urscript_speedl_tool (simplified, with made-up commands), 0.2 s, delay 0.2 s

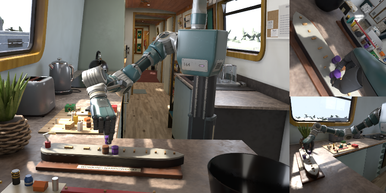R -113 334 842, 2 100 -3, 43 -4 -90, 8, tips 15 31 124, 15 63 125, 7 45 63, -10 42 56, -22 42 51. Base. Camera 419, 1 21 98, 100 -4 0

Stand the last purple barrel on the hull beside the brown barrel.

speedl(in_tool([0.000, -0.003, -0.001, 0.00, 0.00, 0.00]), a=5)
rq_move(255)
set_thumb([0.000, 0.000, 0.000])
set_index([0.000, 0.000, 0.000])
set_middle([0.000, 0.000, 0.000])
set_ring([0.000, 0.000, 0.000])
set_little([0.000, 0.000, 0.000])
set_base([0.000, 0.000, 0.00])
